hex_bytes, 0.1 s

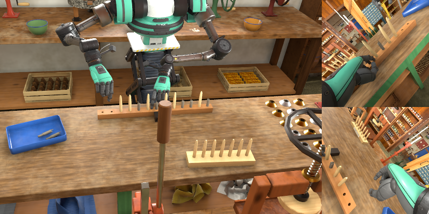R -190 760 1099, 0 99 -11, 61 -9 -79, 17, tips 15 24 125, 15 70 126, 7 43 74, -10 40 66, -21 39 59. L 31 899 1254, -5 97 -24, 15 25 96, 0, tips 32 -78 94, 29 -116 118, 5 -40 64, -10 -38 59, -22 -37 55. Base. Camera 913, 3 59 81, 100 -6 0

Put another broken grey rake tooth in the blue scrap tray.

92D83F7F6825829797D28800800800800800800800800800800800800800800800800800800800800800FFF800800800800800800800800800800800800800800800800800800
